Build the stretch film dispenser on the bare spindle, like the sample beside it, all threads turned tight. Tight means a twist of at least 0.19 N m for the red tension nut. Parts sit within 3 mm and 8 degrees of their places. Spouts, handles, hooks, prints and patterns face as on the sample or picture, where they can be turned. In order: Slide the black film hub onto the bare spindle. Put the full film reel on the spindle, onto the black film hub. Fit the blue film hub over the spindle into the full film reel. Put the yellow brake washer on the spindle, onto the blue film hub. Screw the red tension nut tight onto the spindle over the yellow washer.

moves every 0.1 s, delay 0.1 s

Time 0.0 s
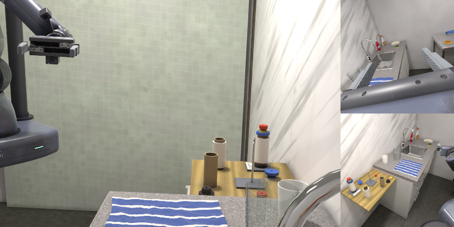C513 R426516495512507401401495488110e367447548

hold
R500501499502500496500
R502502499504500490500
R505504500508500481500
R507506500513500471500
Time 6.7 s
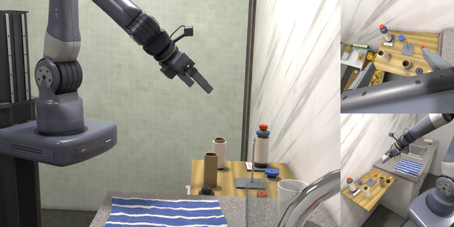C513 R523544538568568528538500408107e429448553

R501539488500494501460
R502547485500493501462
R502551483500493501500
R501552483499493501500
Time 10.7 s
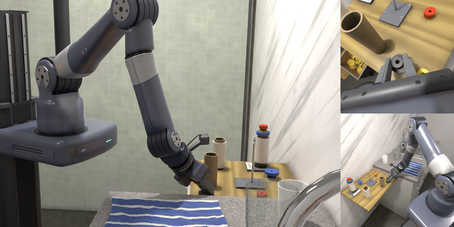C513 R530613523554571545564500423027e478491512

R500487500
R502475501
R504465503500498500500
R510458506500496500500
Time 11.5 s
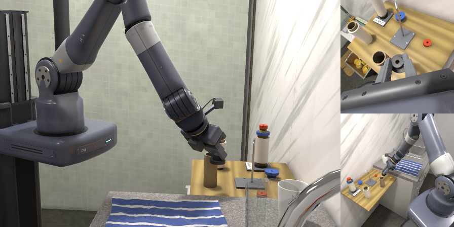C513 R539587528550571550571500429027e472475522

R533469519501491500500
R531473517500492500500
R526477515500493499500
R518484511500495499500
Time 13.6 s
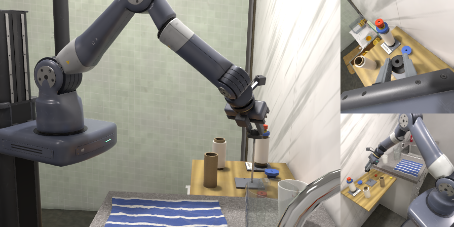C513 R566576546542569559582499443027e483480534

R497545499
R497560499
R503502499500500501500
hold
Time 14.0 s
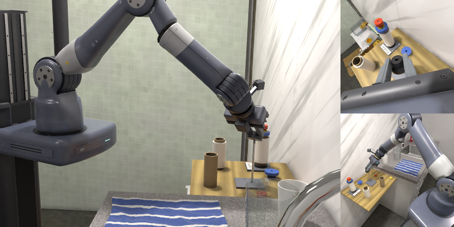C513 R566578545543566561583498444027e484483532

hold
R502502499
hold
R501501499
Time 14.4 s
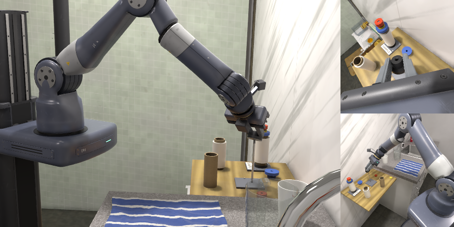C513 R566578545542566562583500444027e484483532

hold
R500500499
R499500500
R499499500
R499499500502500498500
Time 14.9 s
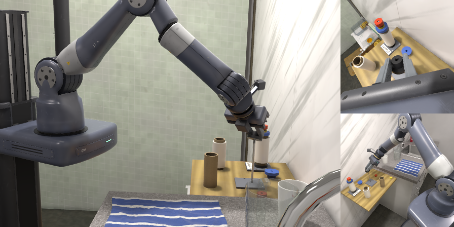C513 R566578545543567561583499444027e484482533

R499499499506500496500
R498499499509500494500
R498499499510500493500
R498498499511500492500
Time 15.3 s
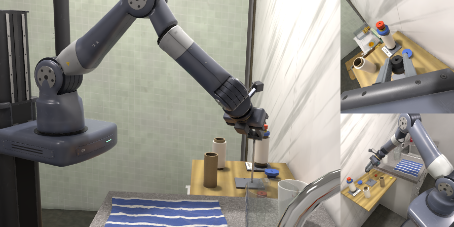C513 R566578545546560566582499443027e484484530

R498498498512500492500
R498498499511500492500
R498498499511500492500
R498498499509500494500
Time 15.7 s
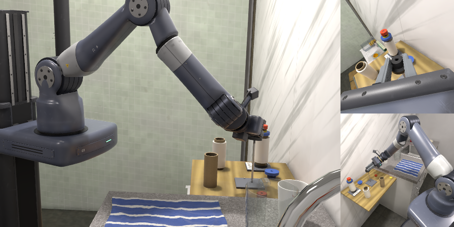C513 R566577544552542574582499443027e486489525

R498499499507500496500
R498499500504500497500
hold
hold
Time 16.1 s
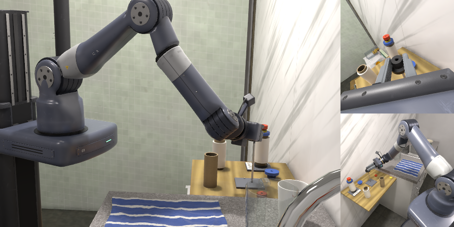C513 R566577544555530578582499443027e487493523

hold
R499501500
R499503500
R499504500500499500500
R499504500
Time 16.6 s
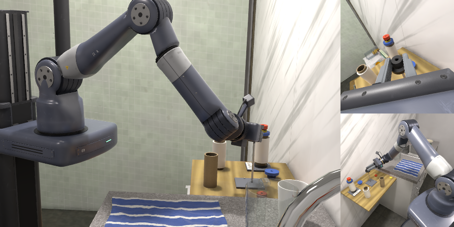C513 R566578544555530578582499443027e488494522

R499504500
R499505500
R499505500
R499505500
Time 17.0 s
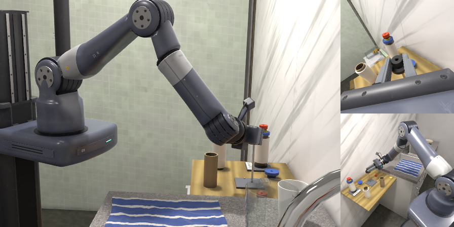C513 R566580544554530579583499444027e488496522

R498505500
R498504500
R499504500
R499504500
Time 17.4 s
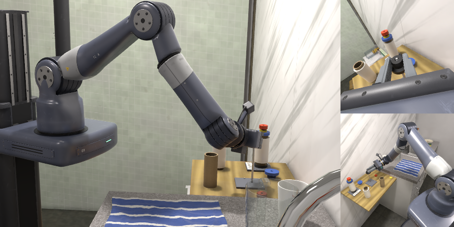C513 R566582544554530579583499444027e489497522

R499502500
R499500500
hold
hold
R499505501498500502506
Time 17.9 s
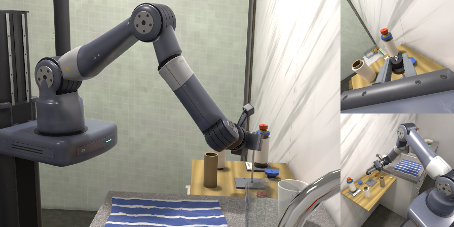C513 R566584544554530579583499444027e490498521

R499512501495500504500
R499518501493500505500
R499523501492500506500
R499533501489501508500
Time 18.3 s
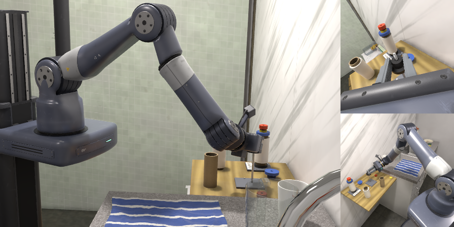C513 R566586544553535577583499444027e490498522

R498537501487500509500
R498534501488500509500
R498531501489500509500
R498527501490500507500
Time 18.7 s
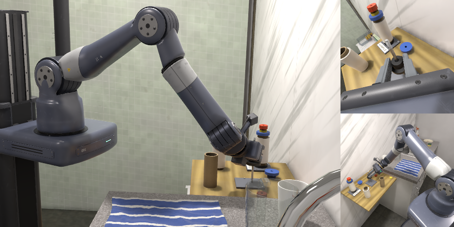C513 R566598544549550571582499443027e492501524

R498522500492500505500
R498517500495500504500
R498514500
R498512500
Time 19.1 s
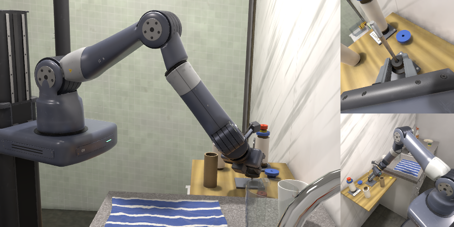C513 R566606544545561565582499443027e494503526

R498511500
R497510500
R497508500
hold
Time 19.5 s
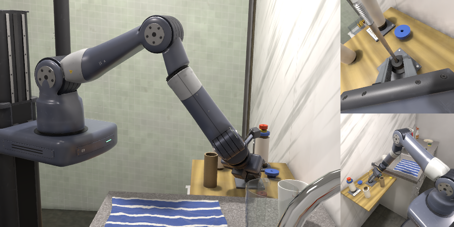C513 R566611544545561565582500443027e495506526

R498503500
hold
hold
R499499500500500500500
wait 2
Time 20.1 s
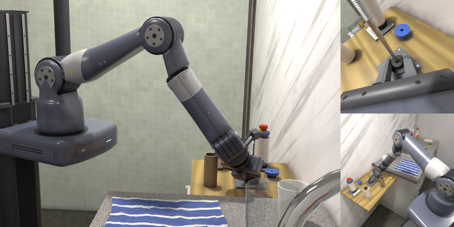C513 R566611544545561565582500443027e495507525

hold
R499499500500500500540
R499499500500500500540
R499499500500500500538
hold
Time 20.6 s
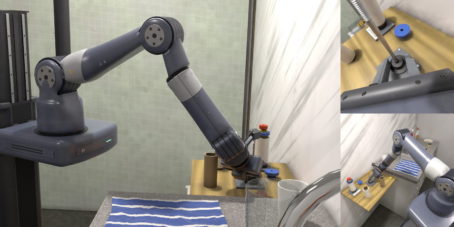C513 R566611544545561565582500443040e495506526

hold
hold
hold
hold
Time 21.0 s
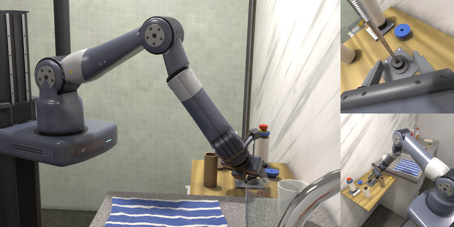C513 R566611544545561565582500443069e495506526

R498498499
R496496497499500500500
R493489493
R489478489
R484468488500501501500
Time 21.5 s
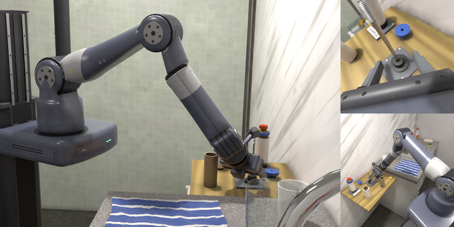C513 R565609543545562565582499443069e494504525

R479460491499503501500
R475459498498505501500
R472464511498508501500
R471473523498510502500
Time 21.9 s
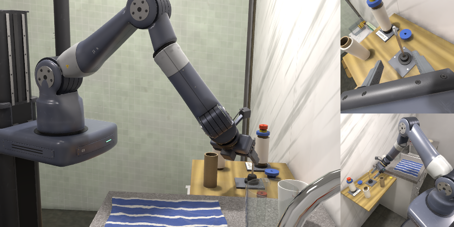C513 R556593539547563561580499440069e485488525

R472482532498511502500
R474489538498511503500
R475494541497511503500
R476497541497511503500
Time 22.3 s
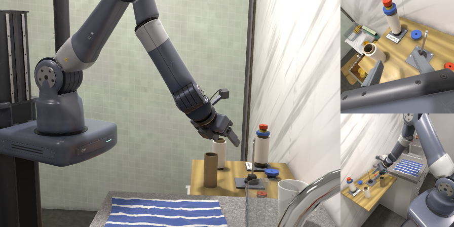C513 R545585552554567551569500427069e475472537

R479499538498510502500
R483499531499508502500
R488499520499505502500
R493499511500503501500
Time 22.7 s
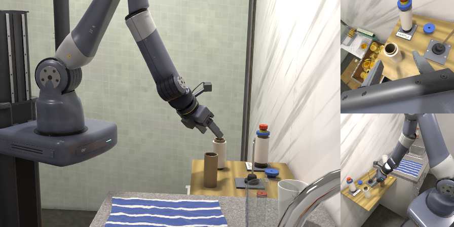C513 R536584569559570540557499418069e470465550

hold
hold
R499499500
hold
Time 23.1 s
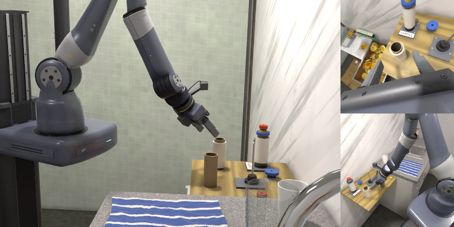C513 R534584571559571538555500416069e470464553

R500501500
R503504502
R506509504
R511515507
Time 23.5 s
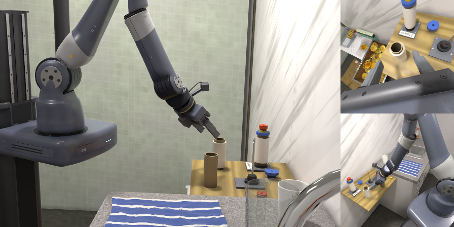C513 R535586572559571538555500416069e471465553

R514519509
R514519510
R512516509
R509512506
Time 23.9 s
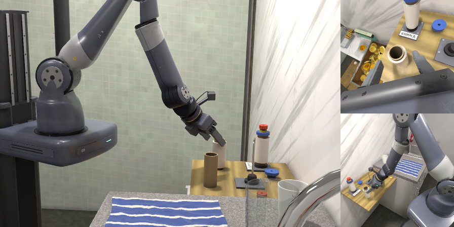C513 R541594576559571538555500416069e479471555

R506509504
R505507503
R503505502
R501502501
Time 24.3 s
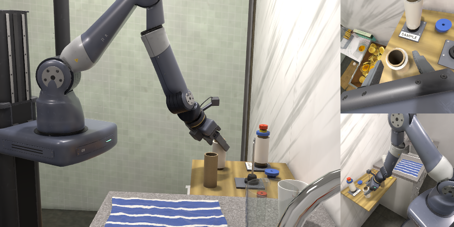C513 R544598578559571538555500416069e483476557

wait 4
R499499499
hold
hold
R499499499500500500460
hold
hold
